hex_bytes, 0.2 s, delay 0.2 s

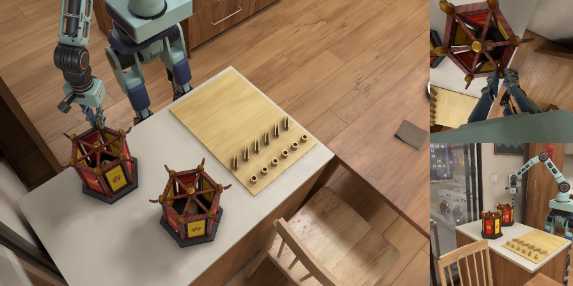R -335 962 662, -1 100 0, -97 -1 23, 17. Base. Camera 1190, 4 85 52, 100 -4 0

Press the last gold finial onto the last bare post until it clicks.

7F97FC854800800800EE6800800800
